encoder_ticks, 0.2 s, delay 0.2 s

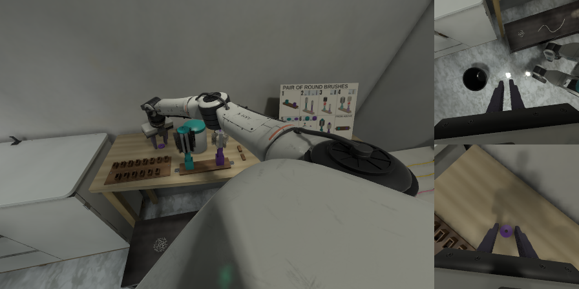R joints 82 31 -101 34 -88 58 20, 700 -411 15, 32 -8 -94, -25 -97 0, 45. L joints 121 57 -101 103 -69 95 -7, 441 268 268, 6 -8 -100, -81 -59 0, 15. Torso joints 265. Base. Head -57 40. Camera 117 -71 523, 42 -64 -65, -84 -55 0
2983,2397,900,2429,1050,2703,2271,45,3426,2694,898,3224,1258,3130,1967,15,265,0,0,2048,1404,2505

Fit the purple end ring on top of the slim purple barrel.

2991,2403,899,2440,1048,2709,2276,24,3426,2695,898,3225,1258,3130,1967,15,265,0,0,2048,1404,2505
